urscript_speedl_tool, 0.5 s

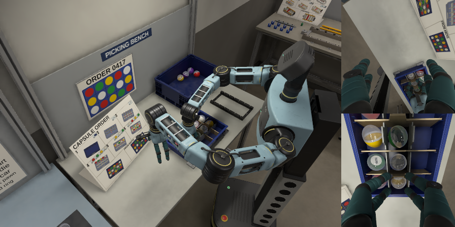R 87 1070 830, 0 100 0, 75 1 -66, 28, tips 19 -22 132, 19 22 131, -19 22 132, -19 -23 132. L -57 911 659, 0 100 0, -40 0 92, 112, tips 18 66 131, 19 -66 131, -19 -66 131, -19 66 131. Base. Camera 1160, 0 72 69, 100 0 0

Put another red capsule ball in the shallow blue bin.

speedl(in_tool([0.209, 0.001, -0.009, 0.00, 0.00, 0.00]), a=5) # right
rq_move(238) # right
set_thumb([0.000, 0.010, -0.005]) # right
set_index([0.000, -0.016, -0.007]) # right
set_middle([0.000, -0.015, -0.007]) # right
set_ring([0.000, 0.016, -0.007]) # right
speedl(in_tool([-0.001, 0.001, 0.000, 0.00, 0.00, 0.00]), a=5) # left
rq_move(0) # left
set_thumb([0.000, 0.000, 0.000]) # left
set_index([0.000, 0.000, 0.000]) # left
set_middle([0.000, 0.000, 0.000]) # left
set_ring([0.000, 0.000, 0.000]) # left
set_base([0.000, 0.000, 0.000])
